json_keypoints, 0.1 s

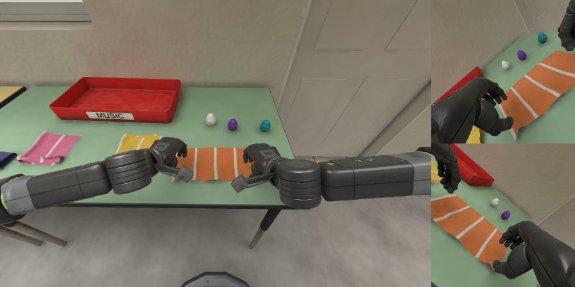R 446 -103 70, 24 8 -97, 96 15 25, 37, tips 15 21 124, 21 73 125, 4 73 125, -13 73 122, -27 75 109. L 469 111 70, 23 -9 -97, -95 19 -24, 37, tips 15 -21 124, 21 -73 125, 4 -73 125, -13 -73 122, -28 -75 109. Base. Head 0 40. Camera 141 0 511, 68 0 -74, 0 -100 0
{"right": {"points": [417.5, -112.5, 186.3, 418.8, -107.7, 63.1, 473.1, -99.2, 77.1], "thumb": [14.7, 21.1, 124.4], "index": [20.9, 72.6, 125.3], "middle": [3.9, 73.0, 125.2], "ring": [-12.5, 73.1, 121.7], "little": [-27.4, 75.1, 109.4]}, "left": {"points": [441.1, 121.9, 185.8, 441.9, 116.9, 62.6, 495.9, 106.0, 76.5], "thumb": [14.6, -21.0, 124.3], "index": [21.3, -72.8, 125.2], "middle": [3.7, -72.8, 125.1], "ring": [-12.9, -73.2, 121.6], "little": [-27.8, -75.4, 109.4]}, "base": [0.0, 0.0, 0.000], "head": [0.001, 0.698]}

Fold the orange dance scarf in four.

{"right": {"points": [427.4, -112.5, 190.3, 421.2, -109.3, 67.0, 475.9, -92.0, 78.6], "thumb": [14.8, 20.8, 124.5], "index": [20.9, 72.7, 125.3], "middle": [3.9, 74.0, 125.2], "ring": [-12.5, 73.2, 121.7], "little": [-27.4, 75.3, 109.4]}, "left": {"points": [466.5, 118.7, 189.7, 459.3, 116.5, 66.4, 513.5, 97.3, 77.5], "thumb": [14.7, -20.3, 124.3], "index": [21.3, -72.9, 125.2], "middle": [3.7, -72.9, 125.0], "little": [-27.8, -75.6, 109.4]}, "base": [0.0, 0.2, 0.000]}
